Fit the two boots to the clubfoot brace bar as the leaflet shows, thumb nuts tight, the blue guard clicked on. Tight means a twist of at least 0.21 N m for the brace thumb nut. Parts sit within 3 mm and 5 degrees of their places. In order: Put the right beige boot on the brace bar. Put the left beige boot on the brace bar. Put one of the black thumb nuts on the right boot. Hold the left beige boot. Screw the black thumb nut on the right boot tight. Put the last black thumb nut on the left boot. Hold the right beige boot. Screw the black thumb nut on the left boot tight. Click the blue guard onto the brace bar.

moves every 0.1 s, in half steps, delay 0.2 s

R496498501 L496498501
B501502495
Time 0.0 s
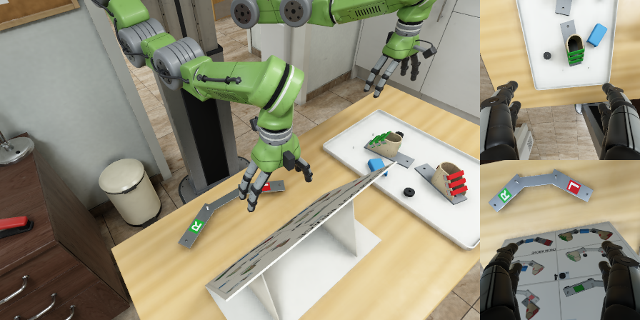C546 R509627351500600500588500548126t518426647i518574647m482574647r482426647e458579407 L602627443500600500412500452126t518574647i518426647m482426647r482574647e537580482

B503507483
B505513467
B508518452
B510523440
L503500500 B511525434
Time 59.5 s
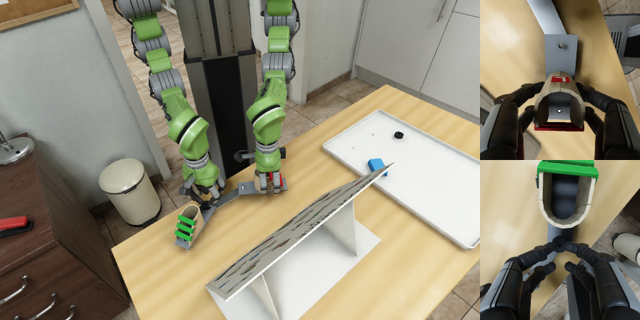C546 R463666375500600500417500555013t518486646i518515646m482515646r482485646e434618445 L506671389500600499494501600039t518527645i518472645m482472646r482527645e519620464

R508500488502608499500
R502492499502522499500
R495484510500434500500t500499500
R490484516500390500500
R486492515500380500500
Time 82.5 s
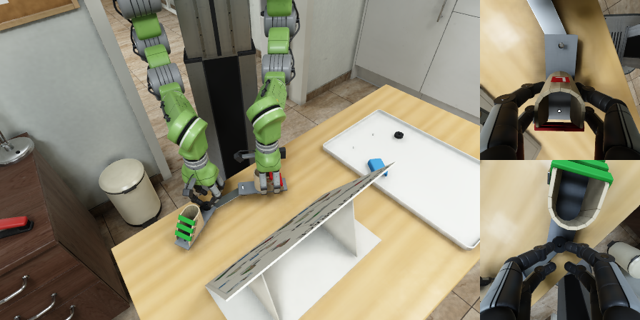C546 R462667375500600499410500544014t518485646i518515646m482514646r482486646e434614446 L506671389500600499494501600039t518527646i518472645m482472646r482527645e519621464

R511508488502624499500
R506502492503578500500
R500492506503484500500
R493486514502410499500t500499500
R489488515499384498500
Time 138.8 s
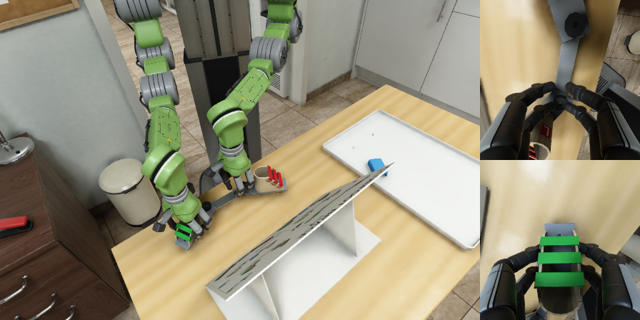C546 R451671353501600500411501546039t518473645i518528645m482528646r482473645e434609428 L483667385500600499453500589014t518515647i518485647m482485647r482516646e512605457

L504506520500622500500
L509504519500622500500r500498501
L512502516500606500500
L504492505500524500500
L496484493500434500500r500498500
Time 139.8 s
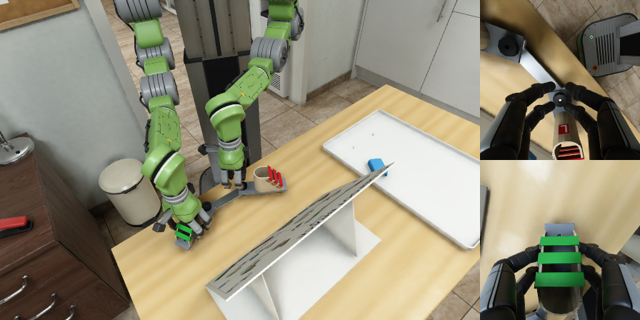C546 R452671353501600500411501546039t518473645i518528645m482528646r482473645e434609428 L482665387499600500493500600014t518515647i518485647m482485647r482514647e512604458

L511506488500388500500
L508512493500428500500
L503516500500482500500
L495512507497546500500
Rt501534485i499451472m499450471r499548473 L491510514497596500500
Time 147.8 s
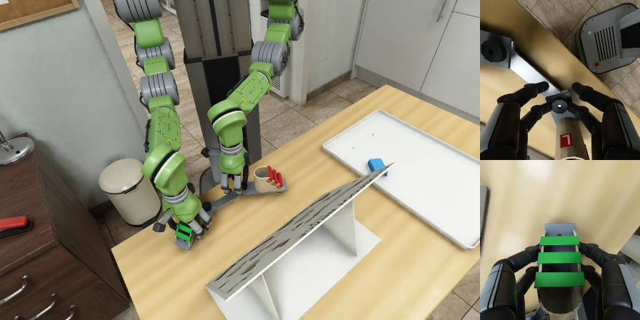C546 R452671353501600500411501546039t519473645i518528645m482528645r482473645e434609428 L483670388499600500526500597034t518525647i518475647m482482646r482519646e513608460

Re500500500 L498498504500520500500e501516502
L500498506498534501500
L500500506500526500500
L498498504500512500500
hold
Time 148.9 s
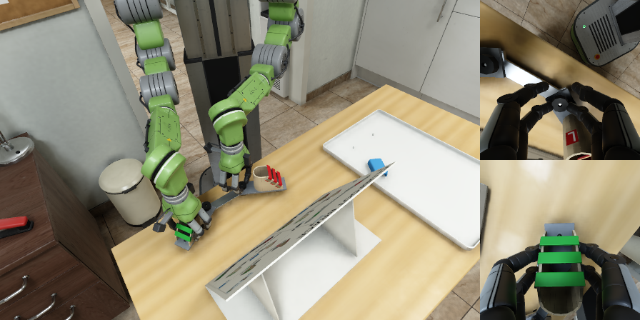C546 R451671353501600500411501545039t519473645i518528645m482528645r482473645e434609429 L483670389499600500544500590034t518525647i518475647m482480645r482520645e513611460

Lm500500501r500500501
Lm500503502r500497502
hold
Lr500497501
hold
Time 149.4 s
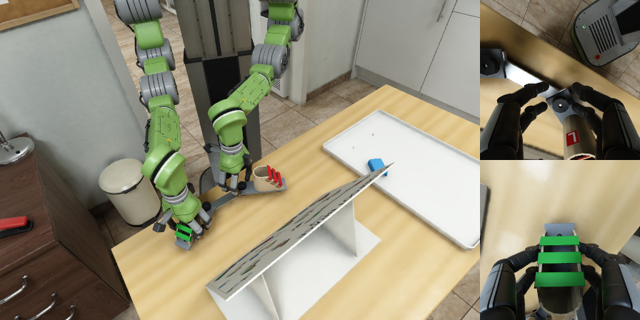C546 R451671353501600500411501545039t519473645i518528645m482528645r482473645e434609428 L483670389499600500544500590034t518525647i518475647m482473646r482527646e513611460

Lm500501500
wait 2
L497498497500464500500
L495496494500430500500
L495496491499418498500
L498498491499422498500
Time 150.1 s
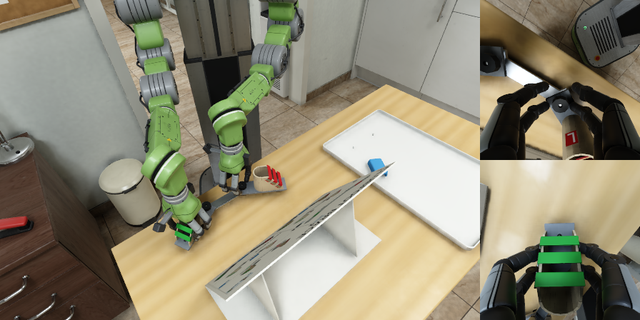C546 R451671353501600500411501545039t519473645i518528645m482528645r482473645e434609428 L483669389499600500527500596034t518525647i518475647m482475647r482525647e513609459

L499498496500452500500
L499498498500482500500
L500498500
hold
Lt500497500i500503500m500503500r500497500
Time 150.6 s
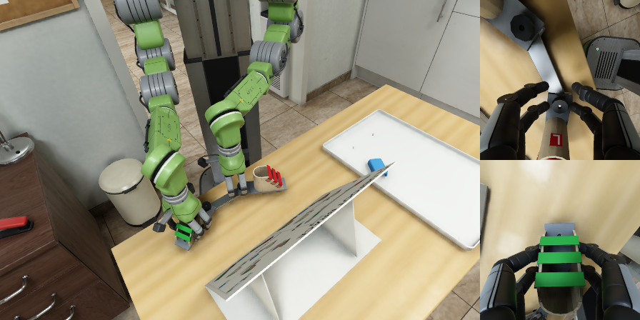C546 R451671353501600500411501545039t519473645i518528645m482528645r482473645e434609428 L482669387500600500482500598034t518525647i518475647m482475647r482525647e512607458

L501500502t500495500i500505500m500505500r500495500
L501502502t500495500i500505500m500505500
Lt500495500i500505500m500505500r500495500
Lt500495500i500505500m500505500r500495500
Lt500495500i500505500m500501500r500499500
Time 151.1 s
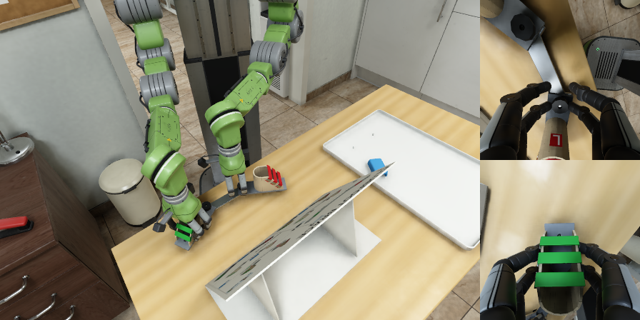C546 R451671353501600500411501545039t519473645i518528645m482528645r482473645e434609428 L482669387500600500482500598024t518520647i518480647m482480647r482520647e512607458

Lt500495500i500505500r500500499
Lt500495500i500505500
Lt500495500i500505500
Ri501451472m501450470r501548473 Lt500495500i500505500
Lt500495500i500505500r500500501
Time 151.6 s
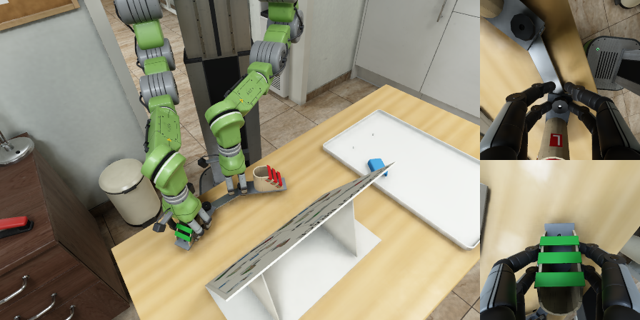C546 R451671353501600500411501545039t519473645i518528645m482528645r482473645e434609428 L482669387500600500482500598009t518512647i518487647m482480647r482521646e512607458

Lt500495500i500506500
Lt500495500i500506500
Lt500497498i500505498m500506498r500494498
Lt500487493i500520489m500523491r500478491
Lt500482489i500526483m500529486r500471486
Lt500490494i500515491m500519492r500483493
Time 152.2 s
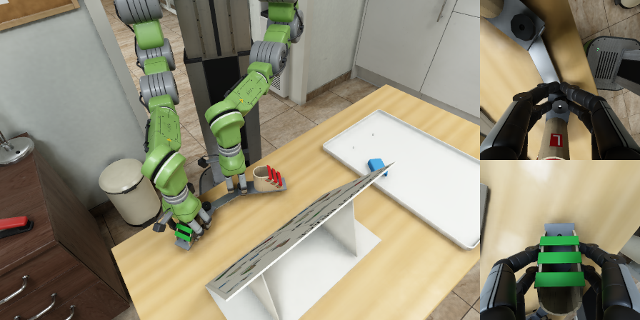C546 R451671353501600500411501545039t519473645i518528645m482528645r482473645e434609428 L482669387500600500482500598000t518505646i518494646m482482646r482519646e512607458

Re500500500 L500498503500504500500t500498499i500504498m500508498r500493498e499510498
L500498506500522500500t500501500i500501499m500505499r500497499
L498498507500540500500i500501499r500496499
L499498508500550500500
L501500510500548500500t500499499
L501500507500530500500
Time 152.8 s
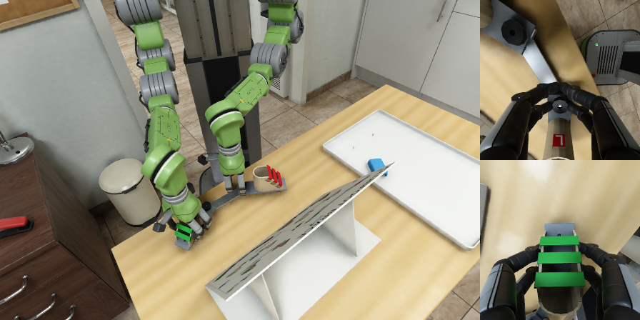C546 R451671353501600500411501545039t519473645i518528645m482528645r482473645e434609428 L482669388500600499503500600000t518507646i518493646m482482647r482520646e512610459

Lm500506498e496530495
Lt500498499
Le499524493
Le498522494
Li500503499e498522494
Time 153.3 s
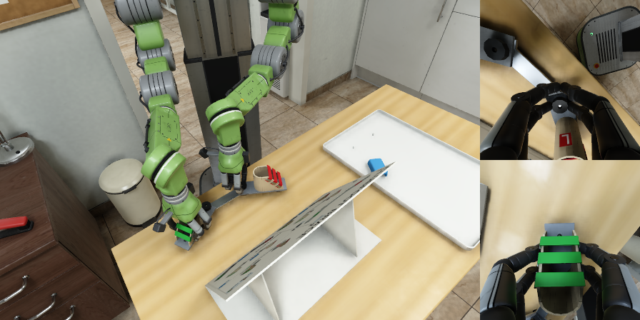C546 R451671353501600500411501545039t519473645i518528645m482528645r482473645e434609428 L482669389500600499520500598000t518507645i518493645m482481647r482520647e513611460

Le498522494
Lt500498500
hold
Lt500497500
hold
hold
Lt500498499i500504499
hold
hold
hold
hold
Rt499534485i501451472m501450470r501548473
Ri501451472m501450470r501548473
Ri501451472m501450470r501548473
Ri501451472m501450470r501548473
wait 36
Lm500506498e498522494
L500498500t500502500i500499500m500503499r500497499
Lt500512500i500489500m500498499r500502499
Lt500518501i500482501m500494500r500505500
L500498503t500517501i500483501m500493500r500505500
Lt500510500i500489500
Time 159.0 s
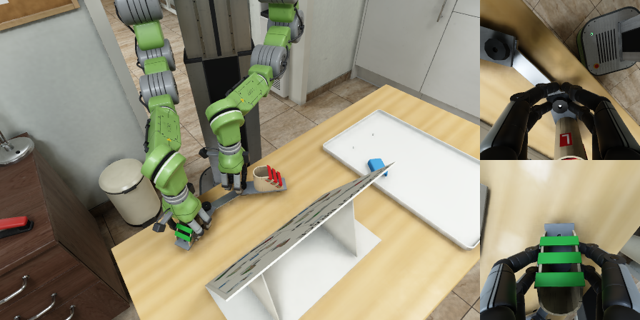C546 R451671353501600500411501545039t518473646i518528645m482528645r482473645e434609428 L482669389500600500520500598015t518516646i518485646m482479646r482523646e513611460

Lm500497500e498522494
Lm500499500e499522493
Li500499500e496514495
L501496502
Re500500500 L501482502e499504496
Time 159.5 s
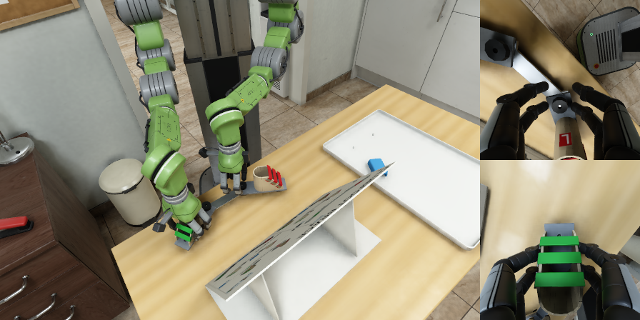C546 R451671353501600500411501545039t518473646i518528645m482528645r482473645e434609428 L482669389500600500521500598035t518526647i518474646m482474647r482526646e513612460

L501464502e498496494
Re502506499 L500442500e496488490
L500428500500506500500
L500438500502534499500
L500456500502564499500
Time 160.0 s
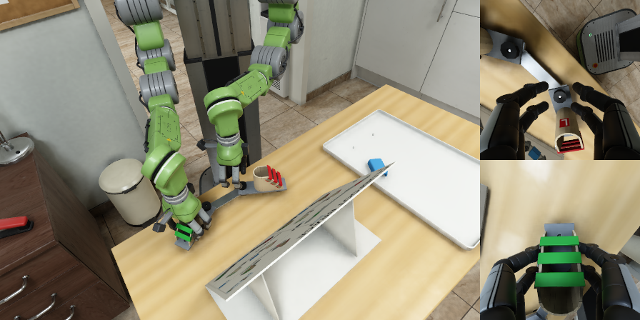C546 R451671353501600500411501545039t517473646i518528645m482528645r482473645e434609429 L482658389500600499522501597036t518526647i518474646m482474647r482526646e512610459

L500474497502578499500
L500486497501582502500
L502492499501582502500
L502496499500582500500
L500496500500582500500
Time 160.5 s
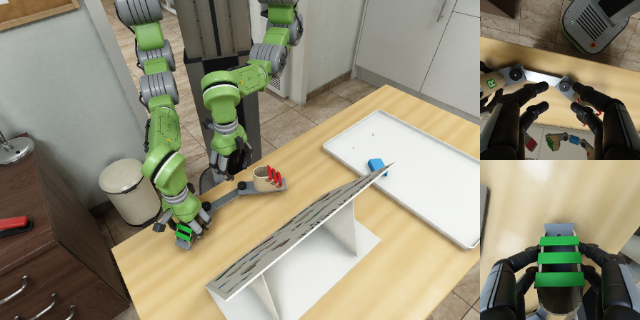C546 R451671353501600500411501545039t517473646i518528645m482528645r482473645e434609428 L482651388500600500580500561036t518526647i518474646m482474647r482526646e511609456

L500498500500582500500
L502500499500582500500
L502500499500582500500e499500496
L500498497500582500500
L500502500499582498500e497500497
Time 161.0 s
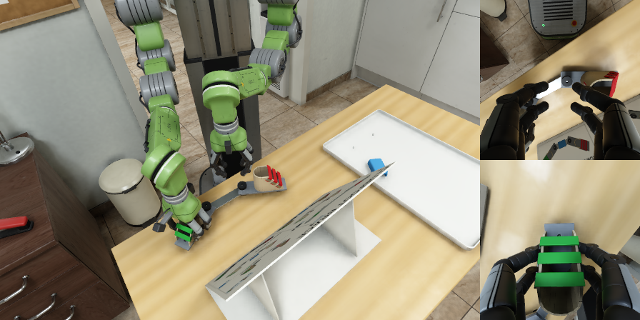C546 R451671353501600500411501545039t517473646i518528645m482528645r482473645e434608429 L482650387500600500599500488036t518526647i518474646m482474647r482526646e511611455

L500504500499582498500e497500497
L500504500500580500500
L500506500500582500500e499504496
Re502510499 L502514499500580500500e501500502
L502532499500566500500
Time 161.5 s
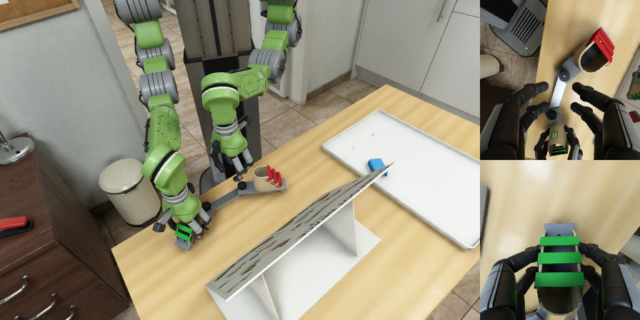C546 R451671353501600500411501545039t517473646i518528645m482528645r482473645e434608429 L482651387500600500563500422036t518526647i518474646m482474647r482526646e511612455

L500550500498546501500
L500556500498524501500
L501552502
L501540502
L501528502
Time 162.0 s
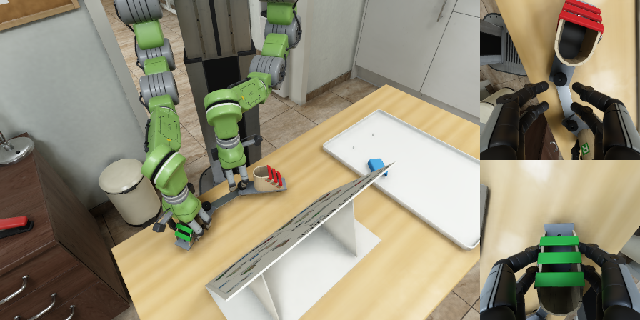C546 R451671353501600500411501545039t517473646i518528645m482528645r482473645e434609429 L482664386500600500531500405036t518526647i518474646m482474647r482526646e511619455

L501520502
L500514503
hold
Rt501534484i499451472m499450470r499548473
L500500500500502500500
